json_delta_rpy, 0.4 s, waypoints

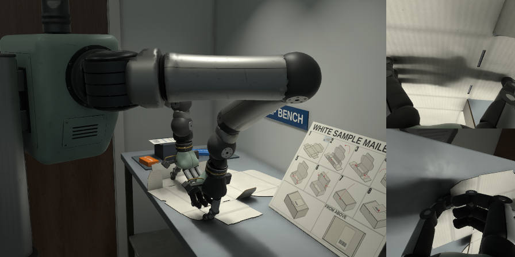R 414 -106 898, 3 31 -95, 9 95 31, 0, tips 0 -2 146, 23 11 108, 0 12 109, -23 11 108. L 535 134 878, 9 -3 -100, 9 100 -2, 126, tips 0 103 124, 23 -103 128, 0 -102 128, -23 -103 129. Base. Camera -304 -948 1391, 61 77 -21, 78 -62 0

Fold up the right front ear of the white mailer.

{"right": {"position": {"x": 1.3, "y": 9.3, "z": 26.1}, "rotation": {"roll": 0.0, "pitch": -0.1, "yaw": 0.2}, "thumb": {"thumb_x": 0.0, "thumb_y": 4.4, "thumb_z": -0.7}, "index": {"index_x": 0.0, "index_y": 0.1, "index_z": -0.1}, "middle": {"middle_x": 0.0, "middle_y": 0.4, "middle_z": 0.2}, "ring": {"ring_x": 0.0, "ring_y": 0.1, "ring_z": -0.1}}, "left": {"position": {"x": -1.7, "y": 3.3, "z": -14.9}, "rotation": {"roll": 2.3, "pitch": -0.4, "yaw": 0.1}, "thumb": {"thumb_x": 0.0, "thumb_y": -8.6, "thumb_z": 6.5}, "index": {"index_x": 0.0, "index_y": 13.5, "index_z": 8.7}, "middle": {"middle_x": 0.0, "middle_y": 0.4, "middle_z": -0.7}, "ring": {"ring_x": 0.0, "ring_y": -0.8, "ring_z": -0.8}}, "base": {"forward": 0.0, "left": 0.3, "turn_left": 0.1}}
